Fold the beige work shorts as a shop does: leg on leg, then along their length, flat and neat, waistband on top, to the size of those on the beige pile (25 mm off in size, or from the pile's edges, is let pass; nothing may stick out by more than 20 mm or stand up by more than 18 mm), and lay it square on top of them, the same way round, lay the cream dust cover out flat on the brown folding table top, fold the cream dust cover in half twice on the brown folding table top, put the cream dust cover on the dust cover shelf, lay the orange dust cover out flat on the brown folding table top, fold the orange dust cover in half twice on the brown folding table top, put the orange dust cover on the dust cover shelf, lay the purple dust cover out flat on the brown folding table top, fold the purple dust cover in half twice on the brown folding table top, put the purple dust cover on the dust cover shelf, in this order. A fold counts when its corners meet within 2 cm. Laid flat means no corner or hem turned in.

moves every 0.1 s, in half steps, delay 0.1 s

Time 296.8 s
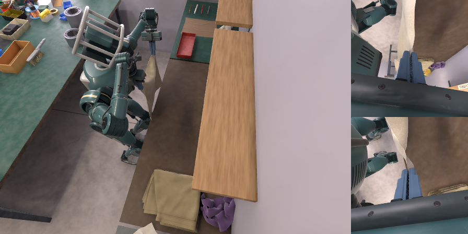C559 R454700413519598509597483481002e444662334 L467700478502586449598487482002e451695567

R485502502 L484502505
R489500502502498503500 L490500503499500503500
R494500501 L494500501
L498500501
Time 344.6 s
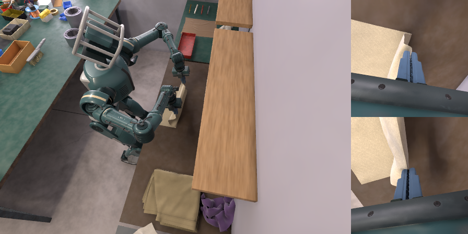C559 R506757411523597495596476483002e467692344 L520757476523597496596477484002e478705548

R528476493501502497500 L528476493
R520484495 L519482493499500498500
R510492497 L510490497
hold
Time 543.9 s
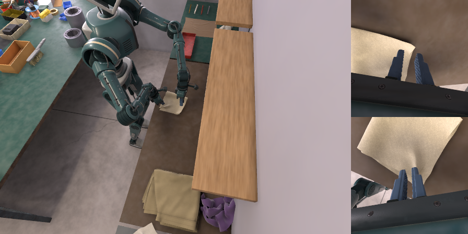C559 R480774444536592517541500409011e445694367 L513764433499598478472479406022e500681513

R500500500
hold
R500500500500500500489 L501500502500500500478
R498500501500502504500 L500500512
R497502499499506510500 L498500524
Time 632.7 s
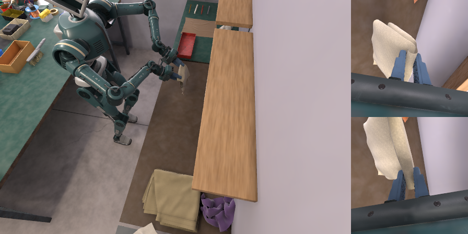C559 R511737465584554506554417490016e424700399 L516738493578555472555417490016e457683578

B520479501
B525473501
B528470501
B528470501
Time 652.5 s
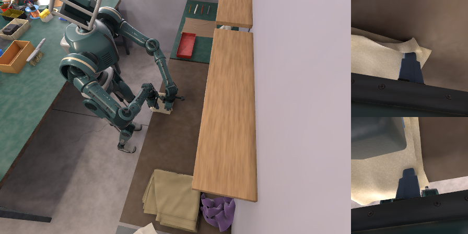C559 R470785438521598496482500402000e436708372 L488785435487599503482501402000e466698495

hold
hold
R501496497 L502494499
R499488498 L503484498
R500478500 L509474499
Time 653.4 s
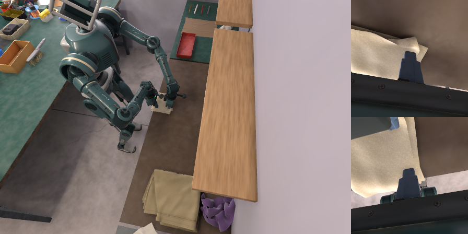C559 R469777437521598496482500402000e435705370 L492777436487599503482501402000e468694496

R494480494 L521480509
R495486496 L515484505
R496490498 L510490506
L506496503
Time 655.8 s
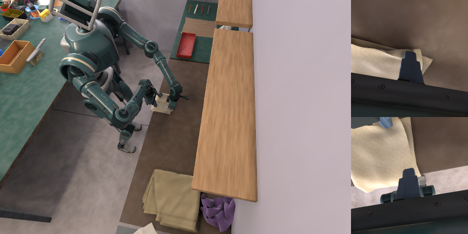C559 R468774436521598496482500402000e435703368 L494784438483598503482500402000e464701493

hold
hold
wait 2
L500502500
hold
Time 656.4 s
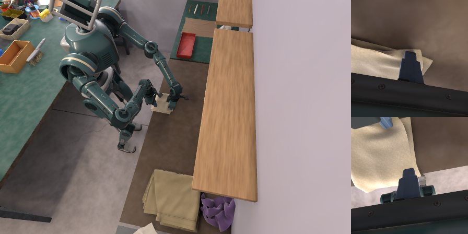C559 R468774436521598496482500402000e435703368 L494785438483598503482500402000e463701492

L500504500
hold
hold
L499502498
L498502497
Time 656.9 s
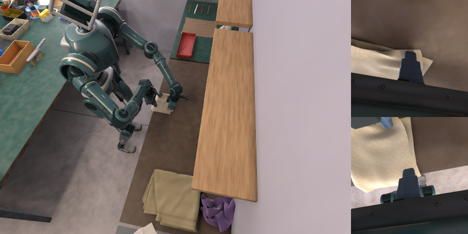C559 R468774436521598496482500402000e435703368 L494785438483598503482500402000e463701492

L496502493
L495502491
L493502492
L493502492
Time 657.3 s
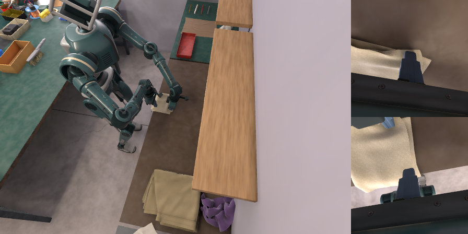C559 R468774436521598496482500402000e435703368 L493785436483598503482500402000e462702491

L495502491
L495502491
L495504491
L495502491
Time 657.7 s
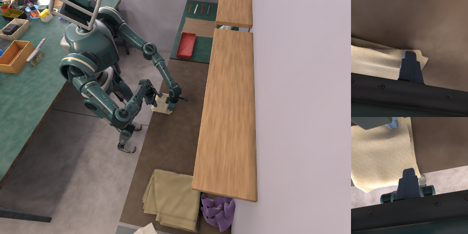C559 R468774436521598496482500402000e435703368 L492785435483598503482500402000e461702489

L493502492
L493502492
L495502491
L495502491
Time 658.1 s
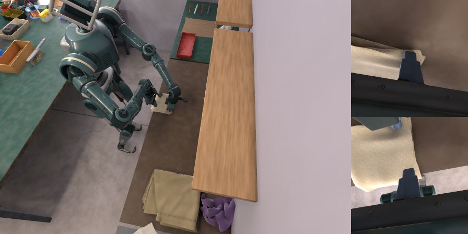C559 R468774436521598496482500402000e435703368 L491785433483598503482500402000e460702487

L495502491
L495502491
L494502494
L495502496
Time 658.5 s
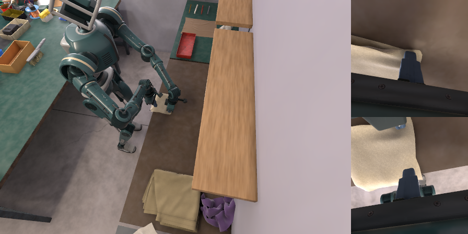C559 R468774436521598496482500402000e435703368 L491785431483598503482500402000e458703485

hold
hold
hold
R499494498496494500530 L500498500
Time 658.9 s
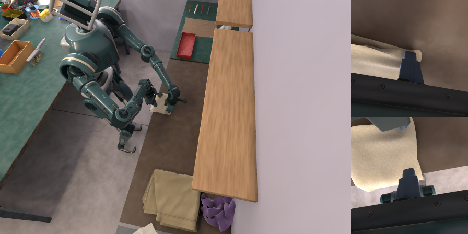C559 R468774436521598496482500402000e435703368 L490785431483599503482500402000e458703485

R498486497491488501500 L500492500
R494480494485480502500 L500482500
R492480493482474501500e519474510 L500472500
R489486493481472499500 L501472502498500497500
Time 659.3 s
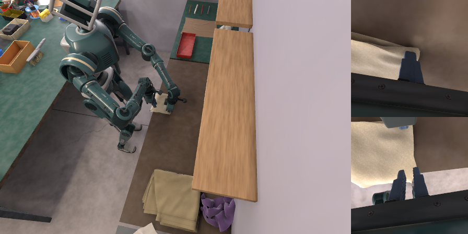C559 R467770435522597489496490401024e437700369 L490781431483598503482500402000e461700488

R491492492480472498500 L503476501495500491500
R492498493481472495500 L500482504495498487500
R493500495483472494500 L495484507494498485500
R491498496483472494500 L491486512494498485500
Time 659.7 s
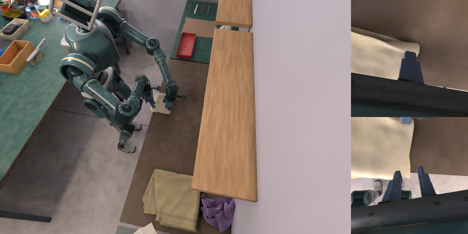C559 R465769433529594481516476404030e440698371 L490777432492600500483498401000e468695497

R489498497483472494500 L488486516493500483500
R486498496483470494500 L486484520493500483500e524462546
R485498495481472495500 L484482523491498484500e522460538
R484498496483472494500 L480482525494498485500
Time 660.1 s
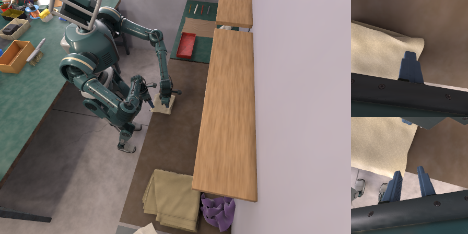C559 R462769432538589476535462414030e442696374 L487773436505600494483495402000e473687507

R482498497483472494500 L479482528494500485500
R480498498483472494500 L478482529493500483500
R482498497482472492500e514494517 L477480532493498483500
R482498497483474494500 L475482528494498485500
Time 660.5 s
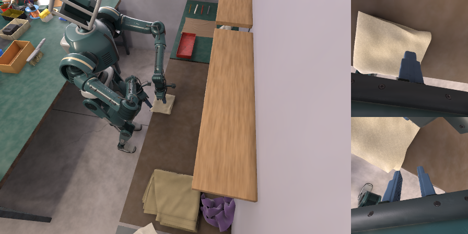C559 R458768431548584474550449430030e444695376 L482769442518598489483492402000e476679514

R485498497486478496500 L479484524494500490500
R487500498489484497500 L485488518496500493500
R492500498494490497500 L489492513499500494500
R495500499497494499500 L493498508500500496500
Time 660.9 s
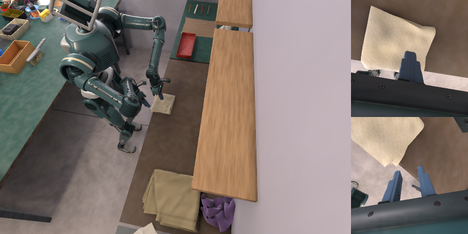C559 R455768431554580474556442441030e446695379 L478767446525596486483490402000e477676518

hold
R500500500
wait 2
R502500499 L502500499 B499500500
R504500500 L504500500 B498500500
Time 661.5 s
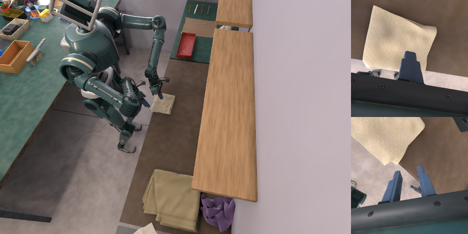C559 R455768431554580474557442442030e445695378 L478767447525596486483490402000e476676518

R507500500 L507500500 B496500500
R511500498 L511500498e500494500 B495500500
R513500499 L513500499e500494500 B494499500
R516500500 L515500498e500498500 B492499500
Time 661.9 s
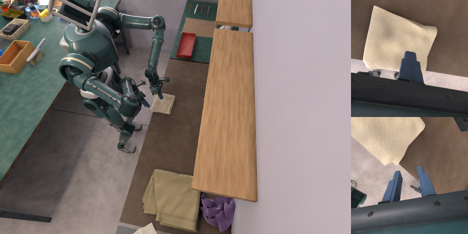C559 R455768431554580474557442442030e443694378 L478767447525596486483490402000e474675518

R518500499 L518500499e500500500 B491499500
R520500498 L520498498 B490499500
R522500499 L522498499 B489499500
R524500498 L524500498 B488498500
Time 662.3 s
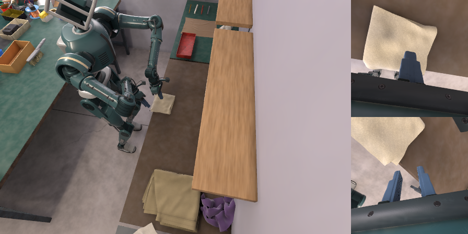C559 R456768431554580474557442442030e439692378 L478767447525596486483490402000e470675519

R524500498 L524500498 B487498500
R527500498 L529500497 B486498500
R530500499 L530500496 B485499500
R531498498e505486504 L530500499 B485499501
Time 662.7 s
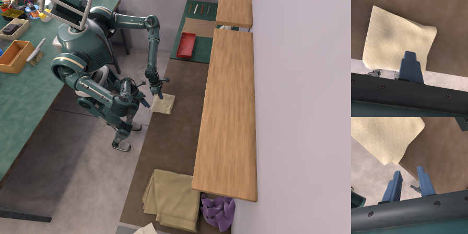C559 R455768431554580474557442442030e433691378 L478767447525596486483490402000e464676520

R531498498 L531500498 B484498501
R531500498 L533500497 B484498500
R533500497 L532500495 B484498500
R533500497 L531500498 B484498500
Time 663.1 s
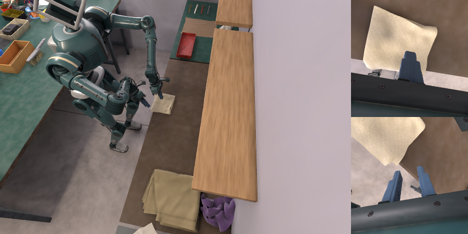C559 R455768431554580474557442442030e427689379 L478767447525596486483490402000e457677520

R533500497 L533500497 B483498500
R531500498 L533500497 B483498500
R531500498 L530500496 B484498500
R531500498 L531500498 B485498500
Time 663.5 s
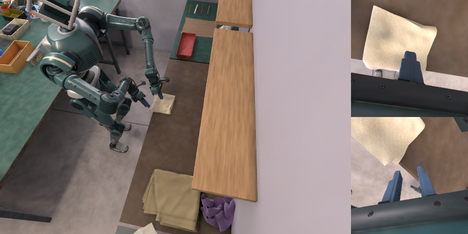C559 R455768431554580474557442442030e420688379 L478767447525596486483490402000e449679520

R530500496 L531500498e499504494 B485498500
R529500497 L530500499e499504494 B485498500
R527500498 L527498498e499506494 B486499500
R525500499 L526500497e498506492 B487499500
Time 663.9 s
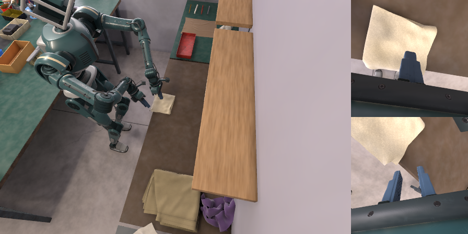C559 R455768431554580474557442442030e414687380 L478767447525596486483490402000e443681519

R524500498 L524500498 B488499500
R521500497 L522502499 B489498500
R520500498 L520500498 B490498500
R518500499 L518500499 B491499500
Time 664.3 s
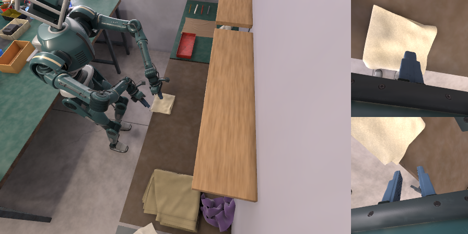C559 R455768431554580474557442442030e409687381 L478767447525596486483490402000e437682517

R514500501 L516500500 B492500501
R512500500 L512500500 B494500501
R509500499 L509500499 B495499500
R506500499 L506500499
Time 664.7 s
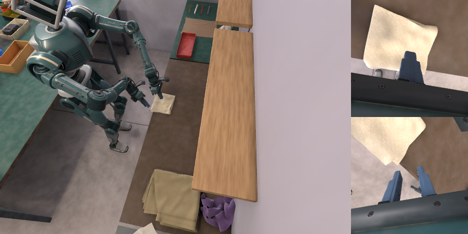C559 R455768431554580474557442442030e407687382 L478767447525596486483490402000e434683517

L503500498 B498500500
R503500501
hold
hold
